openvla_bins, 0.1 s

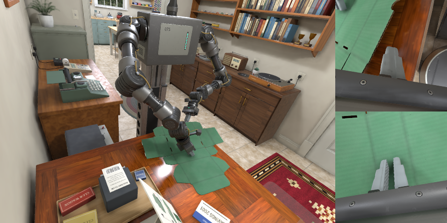R 130 226 918, 40 68 62, 38 49 -78, 11. L 119 79 1122, -39 88 -27, -61 -2 79, 0. Base. Camera 668, 13 -85 -52

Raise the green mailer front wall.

128 128 128 128 128 128 27 127 131 126 128 128 128 0 128 128 128
